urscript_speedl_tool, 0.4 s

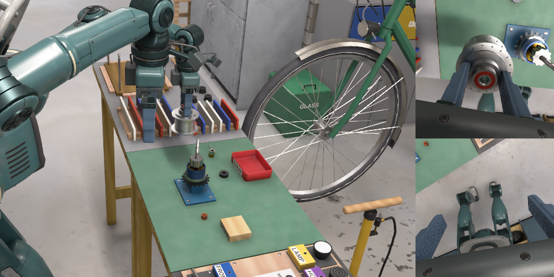R -77 488 859, 0 100 0, 5 0 -100, 110. L -16 693 1302, 0 100 -1, 21 -1 -98, 39. Base. Camera 904, 3 52 85, 100 -7 0

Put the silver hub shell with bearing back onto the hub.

speedl(in_tool([0.000, 0.000, 0.000, 0.00, 0.00, 0.00]), a=5) # right
rq_move(0) # right
speedl(in_tool([0.022, 0.169, -0.132, 0.01, 0.02, 0.00]), a=5) # left
rq_move(188) # left
set_base([0.000, 0.000, 0.000])
